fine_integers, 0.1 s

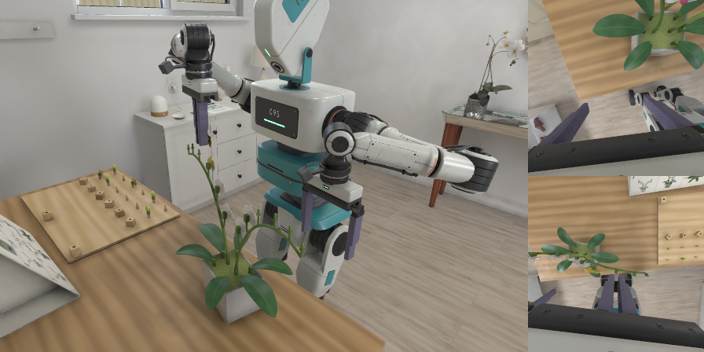R 412 6 399, 1 1 -100, -13 -99 -1, 9. L 280 359 217, 0 0 -100, 0 -100 0, 128. Base. Camera 837 787 713, -58 -69 -43, -78 63 2
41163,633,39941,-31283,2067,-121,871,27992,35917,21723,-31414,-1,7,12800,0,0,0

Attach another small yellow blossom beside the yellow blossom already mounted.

41407,680,39585,-31232,2076,-139,0,27997,35892,21744,-31421,-5,1,12800,4,5,2
